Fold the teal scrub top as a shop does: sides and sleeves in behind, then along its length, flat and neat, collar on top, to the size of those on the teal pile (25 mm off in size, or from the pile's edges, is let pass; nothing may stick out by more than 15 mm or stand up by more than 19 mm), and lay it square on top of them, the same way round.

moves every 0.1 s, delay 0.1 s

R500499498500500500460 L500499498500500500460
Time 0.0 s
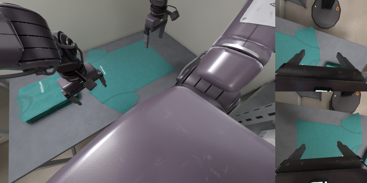C561 R523586378500600500429500430110e572500322 L453593300500600500429500430110e437484231 E455560

R500499498500500500460 L499500498500499500460
R500500498500499500460 L498500497500499500460
R499502497500497500500 L496501495500497500500
R499503497500495500460 L495503494500495500460
R498504496500493500467 L493504492500494500471
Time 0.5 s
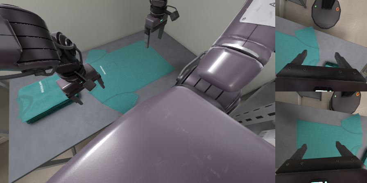C561 R522586377500600500430500428093e572500322 L452593300500600500430500428089e437484230 E455560

R497505496501492500500 L490505490501492500500
R497507496501491500500 L488506489501490500500
R497508495500489500500 L487507488500489500500
R496509494500488500500 L486507487500488500500
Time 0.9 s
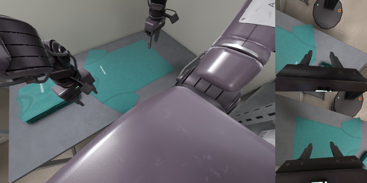C561 R522589377500600500438500422060e572501322 L449595297500600500438500421060e433484228 E455560

R495510494500487500500 L484508486500487500500e479507496
R496511494500486500500 L483509484500486500500e476509495
R495511494500485500500 L482510483500485500500e478509494
R495512493500484500500 L481510483500484500500e475511493
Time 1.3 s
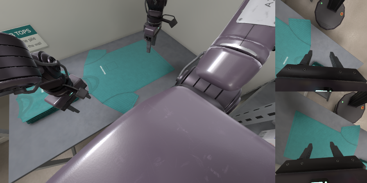C561 R519594375500600500457500410060e571501323 L441599291500600500457500410060e425486226 E455560

R495512493500483500500 L481510483500484500500e476511492
R495513493500483500500 L480511481500483500500e476513491
R494513493501483501500 L479511481500483501500e475515489
R494513493501483501500 L479511481500483501500e474518488
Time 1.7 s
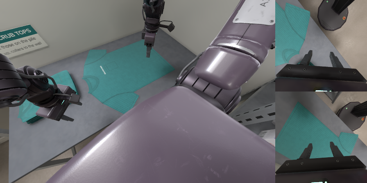C561 R517600372500600499481500402060e570502325 L433604284500600500481500402060e414491221 E455560

R494513493500482500500 L479511481500482500500e471521486
R494514493500482500500 L479511481500482500500e470525484
R494514493500482500500 L479512481500482500500e472527483
R495513493500483500500 L479512481500483500500e475528482
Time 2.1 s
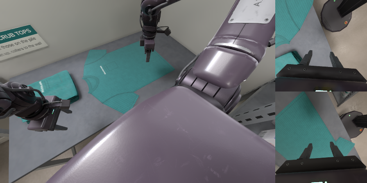C561 R514607370500600500508500400060e568502327 L423609276500600500508500400060e401500214 E455560

R495512494501483500500 L480511482500483500500e479526482
R495512493501484500500 L481510482500483500500e483523481
R496512493500484500500 L481510483500484501500e486522482
R495511494500485500500 L482510483500485501500e489519483
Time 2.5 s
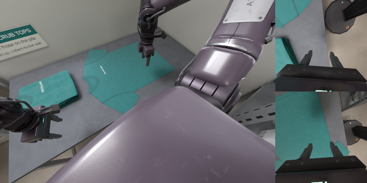C561 R513612368500600500531500405060e565503329 L415614269501600500531500405060e392512205 E455560

R495511494500486500500 L483509484500486500500
R496510495500487500500 L484508486500487500500
R496509495500488501500 L485508487500488500500e494516486
R497508495500489501500 L487507488500489500500e494518487
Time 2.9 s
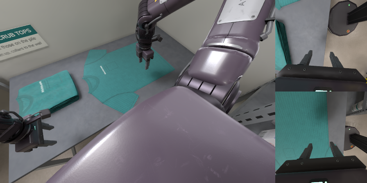C560 R510618366500600500554500416060e562503332 L406619262500600500554500416060e388518197 E455560

R497507496500490500500 L489506489500490500500
R498506496501491500500 L490505491500492501500
R499505497501493500500 L492504493500493501500
R499503497500495500500 L495502494500495500500
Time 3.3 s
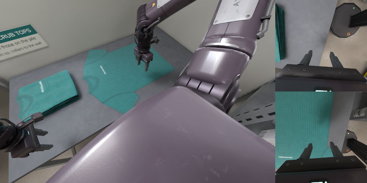C560 R509622364500600500566500425060e560504333 L401622258500600500566500425060e386524191 E455560

R499501498 L497501496500497500500
R500500499500499500500
L500500499
hold
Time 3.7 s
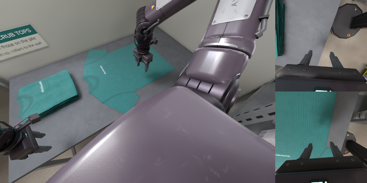C560 R508623364500600500570500429060e559504334 L399623257500600500570500429060e386524190 E455560

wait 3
R501499498 L501499498
hold
R501499498
hold
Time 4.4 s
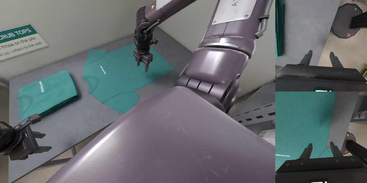C560 R508623364500600500570500429060e559504333 L399623256500600500570500428060e386524189 E455560

R501499499
hold
E510499
E535498
E568495
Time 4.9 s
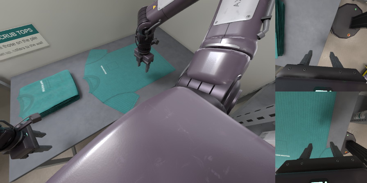C560 R511623363500600500568500427060e561504332 L400623259500600500568500427060e385525192 E456560

E599493
L500499498 E619492
E622491
E608492
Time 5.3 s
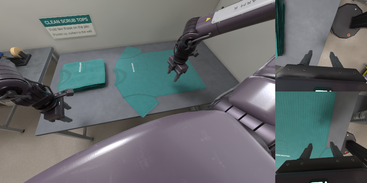C559 R555623351500600500539500408060e591504305 L414623291500600500539500408060e377525233 E476559

E578494
hold
hold
hold
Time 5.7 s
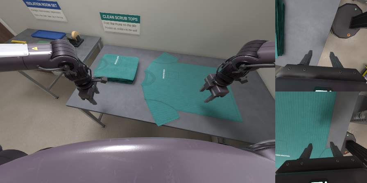C557 R596623320500600500500500400060e611505263 L443623319500600500500500400060e387525280 E499557

hold
hold
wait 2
B501498500
B504492499
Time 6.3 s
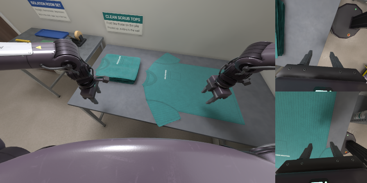C557 R597623319500600500499500400060e611505262 L444623320500600500499500400060e387525282 E500557

B509482499
B513471498
B518461497
B521454496
